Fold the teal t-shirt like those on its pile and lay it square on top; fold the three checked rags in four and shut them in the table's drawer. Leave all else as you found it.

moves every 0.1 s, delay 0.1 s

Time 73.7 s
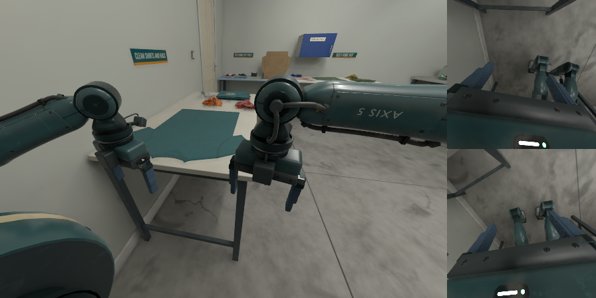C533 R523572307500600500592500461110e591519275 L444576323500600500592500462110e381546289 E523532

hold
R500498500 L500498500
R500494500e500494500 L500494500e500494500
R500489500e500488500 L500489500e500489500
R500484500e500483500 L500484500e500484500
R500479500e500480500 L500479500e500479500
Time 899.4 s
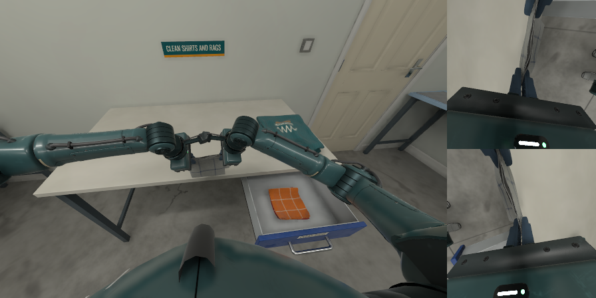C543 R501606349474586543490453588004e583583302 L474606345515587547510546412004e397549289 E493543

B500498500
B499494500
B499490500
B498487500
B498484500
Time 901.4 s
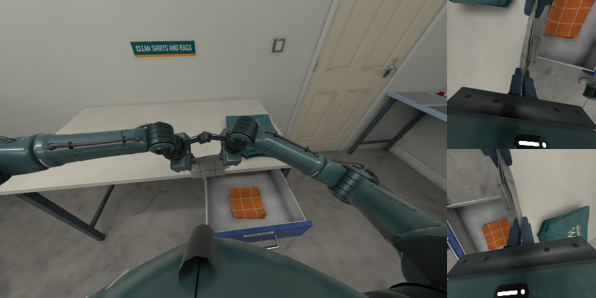C543 R501606349474586543490453588004e580583303 L474606345515587547510546412004e395549289 E493543

B495462501
B495463501
B495465500
B495467500
B495469500
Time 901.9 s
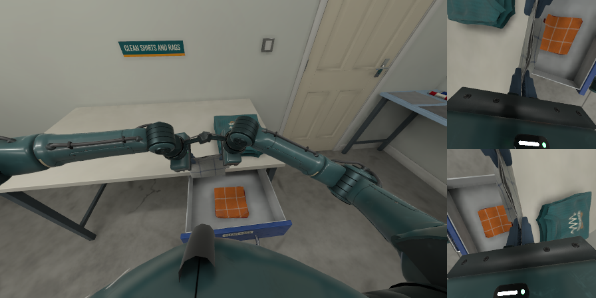C543 R501606349474586543490453588004e581583302 L473606345515587547510546412004e395549289 E493543

B496470500
B496473500
B497476501
B497479501
B497482500
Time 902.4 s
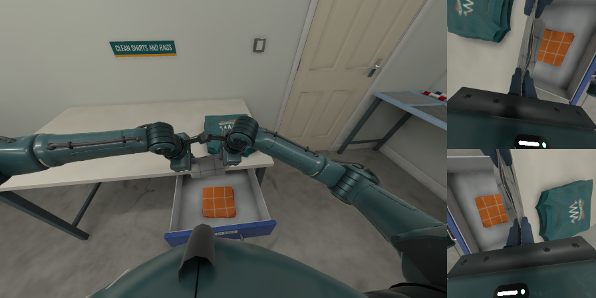C543 R501606349474586543490453588004e581583302 L473606345515587547510546412004e396549289 E493543

B498486500
B499489500
B499492500
hold
hold
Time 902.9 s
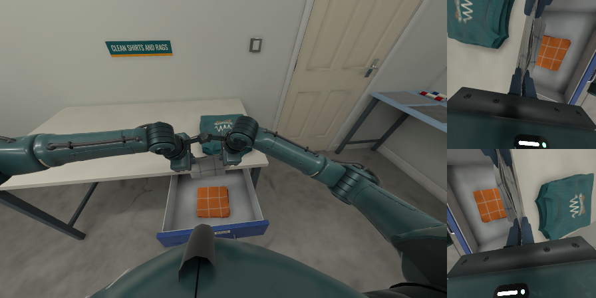C543 R501607349474586543490453588004e583583302 L474606345515587547510546412004e397549289 E493543

hold
hold
hold
hold
hold
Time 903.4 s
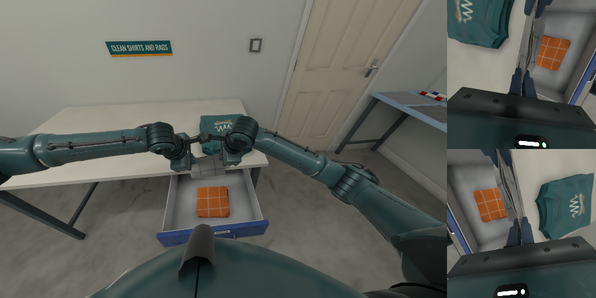C543 R501606349474586543490453588004e582583302 L473606345515587547510546412004e397549289 E493543

R500504502 L500504502
R500509504 L500509505
R499515507 L500515507
R499518509 L499519509
R499521509 L499521510
R499523509 L499523510
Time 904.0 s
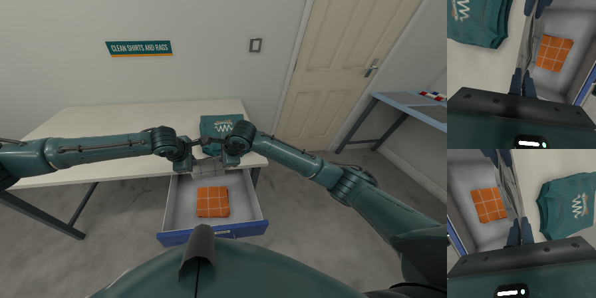C543 R501612352474587543490453588004e582584302 L473612348515587547510546412004e399552290 E493543

R499523510 L499523510501500500500
R499523510 L500524509
R499524509 L499524509
R499524509 L499524509
R498524509 L499524509499501500500
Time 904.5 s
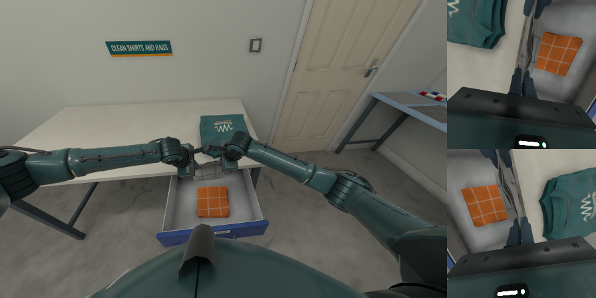C543 R501623356474587543490453588004e581588300 L473623353515586548510547412004e402558290 E493543

R499524509499501500500 L499524509
R499524509 L499524509e509509503
R499524508 L500524508499500499500e509509503
R499525506499500500500 L499525506e509511502
R500526505 L499525505
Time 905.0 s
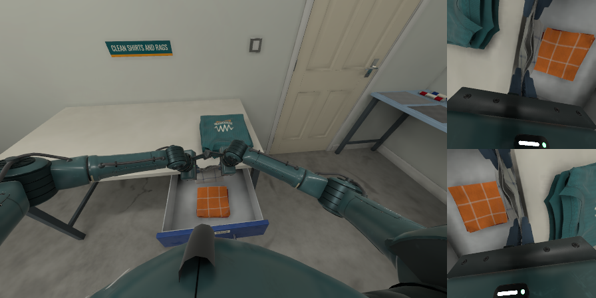C543 R500637362475587542490454588004e577591298 L472637358516587547510546412004e406564292 E493543

R499525504499500500500 L500525504499499500500
R499525502498500500500 L500525502498499500500
R501523496498500500500 L501523496498500500500
R502520489497500500500 L501520489497500500500
R502518483497500500500 L502518482497500499500
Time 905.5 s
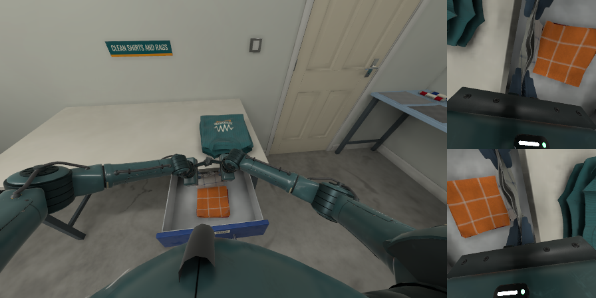C543 R500651362475588540490457590004e574594296 L472651359516588545510543411004e411571291 E493543

R502518479497500500500 L502517479497500499500
R502518479497500500500 L502518479497500500500
R503518480497500499500 L503519480497500500500
R503519482496500499500 L503519481496500500500
R502520482496500500500 L502519481496500499500
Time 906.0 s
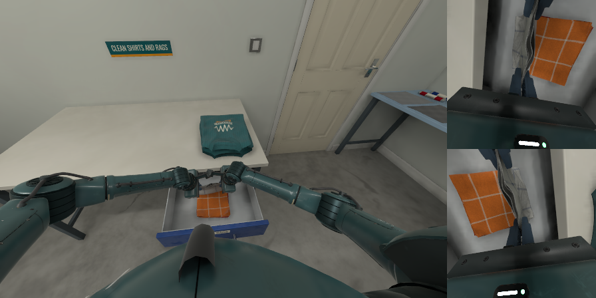C543 R501660354475590536490461591004e576598292 L473659350516590540510539409004e410576289 E493543

R502519482497500500500 L502519482e501507496
R503519481 L502519482498500500500
R502518483498500500500 L502517483498500500500
R502517485498500500500 L502516485498500500500
R501513488498500500500 L502514488498500500500
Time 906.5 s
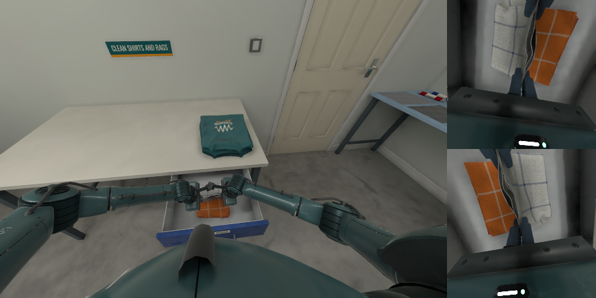C543 R502671343476592531490466593004e577602287 L474671340517592536511534407004e411581286 E493543

R501510491 L501510491
R500505496 L500505495
hold
R500500499 L500500500
hold
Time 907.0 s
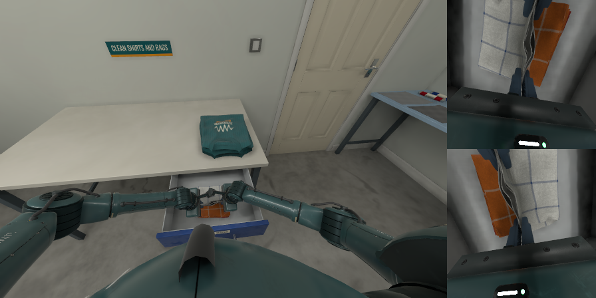C543 R502675339476592529490467594004e577604285 L475675336517592534511533406004e411584285 E493543

hold
hold
hold
L501500499
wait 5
R500500499500500500510 L500500499500500500510
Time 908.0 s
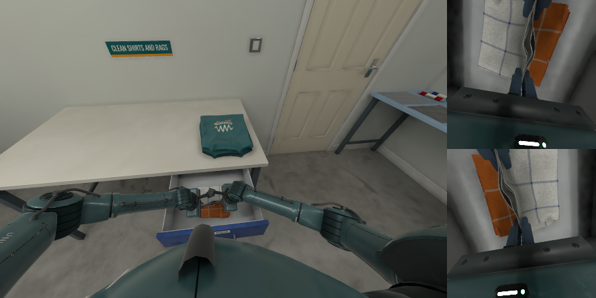C543 R503675339476592529490467594004e577604285 L475675335517592534511533406004e411584285 E493543

R500500497499500500523 L500500497499500500523
R501501494497500499500 L500500494497500499500
R501501492494500499522 L501500492494500499522
R500500492492500499500 L501501491492500499500
R501500492491500499516 L501501492491500499516
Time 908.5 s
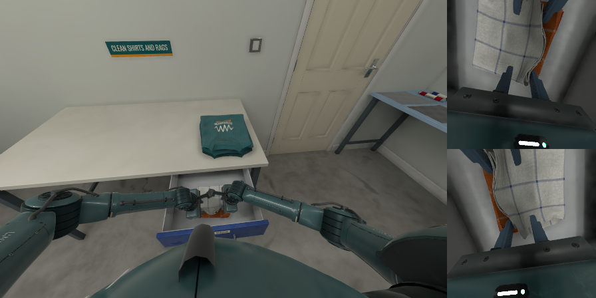C543 R503676336476594524489473596039e577604285 L475675333518594529511527404039e411583285 E493543

R501499491491500499500 L500500491491500499500
R501497491491500499508 L501497491491500499508
R501495493492500499500 L501495492492500499500
R501492494494499499500 L501492495494501499500
R501486496 L500486496
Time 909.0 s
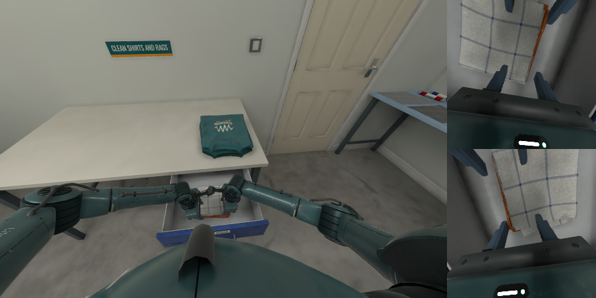C543 R503674332478597509489488599056e576603287 L476674328520597514511512401056e411581286 E493543

R501479497500500500500 L500479497
R500471498502501500500 L500471498502499501500e488483503
R500465498504500501500 L499464498504499501500e486480503
R501459499506500501500 L500459498506500501500e484480500
R501456499508500501500 L500456500508501501500e484480499
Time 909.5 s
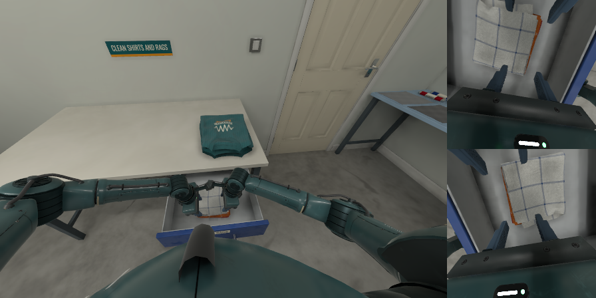C543 R503659330477597512489485598056e580600288 L476659327519597517511515402056e406574287 E493543

R499454502509500501500 L500454503509500501500e486480499
R499455504509500501500 L499454504509500501500e488480499
R500458505508500501500 L499459504508500501500e490480500
R500464504507500500500 L499465504507500501500
R500473503505500500500 L500473504505500501500
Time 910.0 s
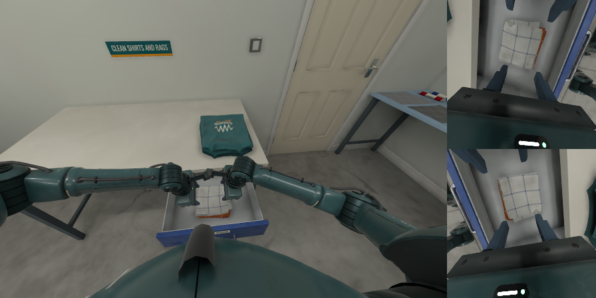C543 R503636332476593527490470595056e586595291 L476636328517593532511530405056e399563287 E493543

R499481503503500500500 L500480503503500500500
R500490502 L500490502
L500497501
hold
hold
R501501491501499501495 L496499498
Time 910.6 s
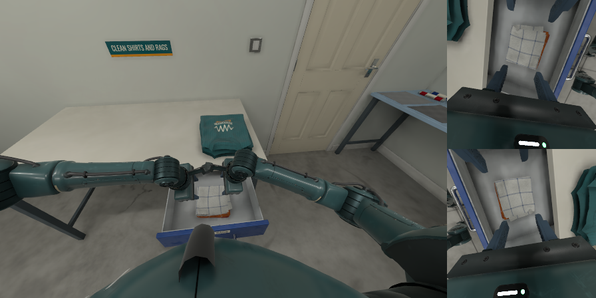C543 R503629333476592531490466594056e586593293 L475629329517592535511534406056e397559287 E493543

R502502480501499502487 L491498495499500501500
R504504470501499503500 L484497492498500501500
R504507465502499504488e518505483 L479496491498500501500
R504511461502498504500 L474495489497499501500
R504514461502498504490 L471495488497499501500
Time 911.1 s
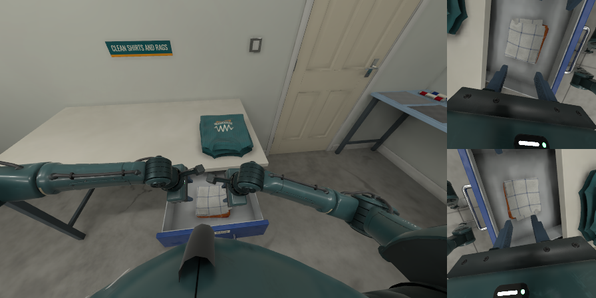C543 R505631322472590533490463592035e592595287 L469627327516593533510532406056e392557283 E493543

R503516463503498505500 L468495487496500501500
R502519465503499505489 L465496485496500502500
R502524466503499504500 L461495484496499503500
R501528468503498504492 L458494483495499504500
R500532475504498504500 L458495484495499504500e481487470
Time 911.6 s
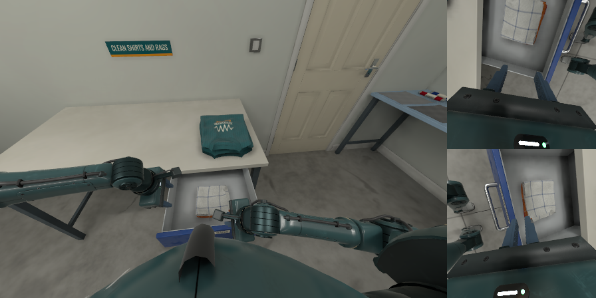C543 R506640302463586536490458590015e600599273 L451625319513595528511526404056e380553270 E493543

R500535484504498504493 L461497485495499503500e484488471
R500536493503499503500 L467499488496499503500
R500535500503500501500 L474500491497499502500
R499530505 L482501495497500501500
R499522506501500500500 L488500497498500501500
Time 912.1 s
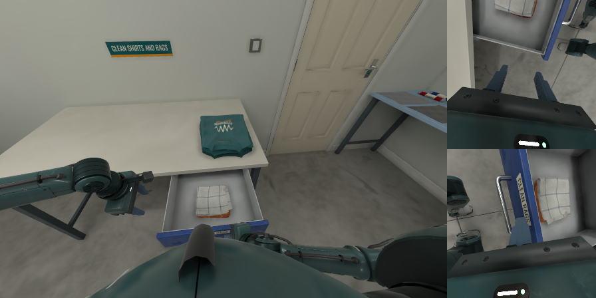C543 R506659295458581541490451587000e602603263 L432623312508598520511519403056e372548256 E493543

R500511505 L494500499
R500504502
R501500501501500500500 L500500500
R500500500
hold
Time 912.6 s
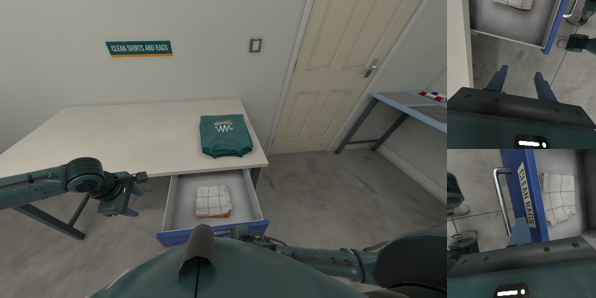C543 R506665297458580542490450586000e601604262 L429623311507598519511518402056e371548254 E493543

hold
R500500502
R500500504
R499499506501500500500
R499499506
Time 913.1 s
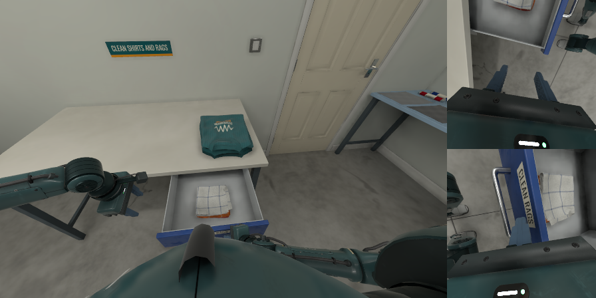C543 R506665297458580542490450586000e601604262 L429623311507598519511518402056e371548254 E493543

R499500508502500501500
R499500509502500501500
R499500512503500500500
R498500514503500500500
R498500515503500500500
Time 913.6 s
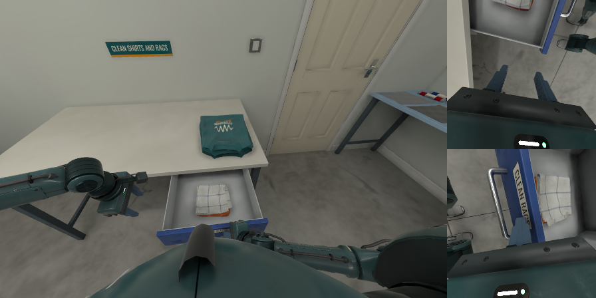C543 R505664301457579544490447584000e600604263 L429623311507598519511518402056e371548254 E493543

R498500515503500500500
R498500517504500501500
R498500518504500501500
R498500518504500500500
R498499518504501500500
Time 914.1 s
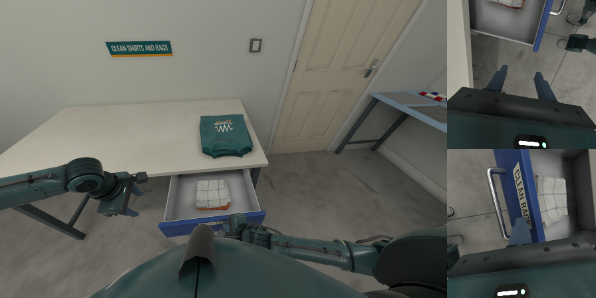C543 R504665309456575549491442581000e599604266 L429623311507598519511518402056e371548254 E493543

R498499519505501501500
R497499521505500501500
R497499521505500500500
R497499521504500500500
R497499521505500501500
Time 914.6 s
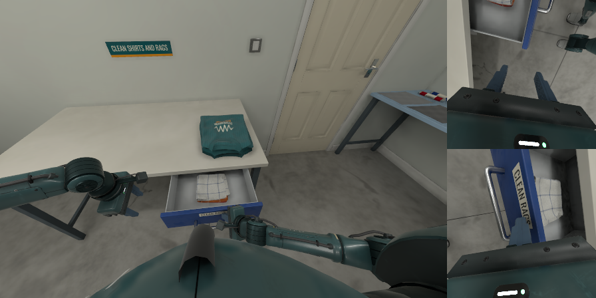C543 R503665319456571555491436576000e596605268 L429623311507598519511518402056e371548254 E493543

R497499521505500501500e495500508
R497499521505500501500
R497499521505500501500
R497499521505500501500
R497499521505500500500
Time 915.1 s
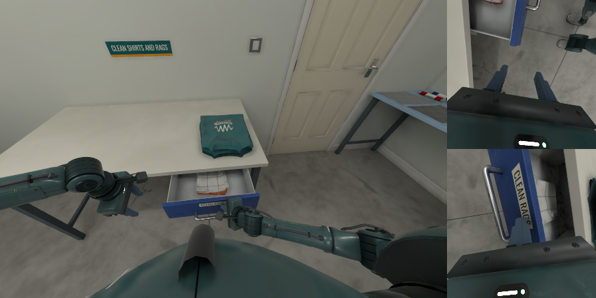C543 R502664330455566560492430571000e593605272 L429623311507598519511518402056e371548254 E493543

R497499522505500500500
R497499522505500501500
R498499521505500501500
R498499520504500500500
R498500520504501500500
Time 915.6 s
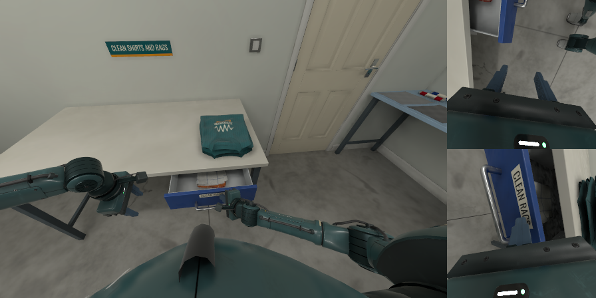C543 R500664341454560566493424565000e589606274 L429623311507598519511518402056e371548254 E493543

R498500520505501500500
R498500519505500501500
R498499518504500501500
R498499517504500500500
R498499517504500500500
